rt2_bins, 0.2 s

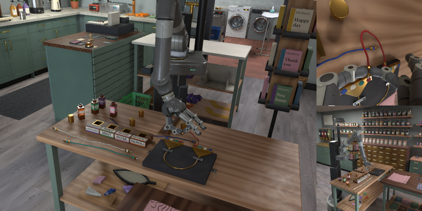R 535 7 61, 27 42 -87, 46 73 50, 3, tips 0 -15 158, 30 95 176, 0 11 161, -30 95 176. Base. Camera 1697 -201 746, -90 6 -42, 5 100 5

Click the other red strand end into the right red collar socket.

0 133 128 121 133 125 143 255 128 128 128 128 128 128 128 128 128 128 128 128 128 128 128
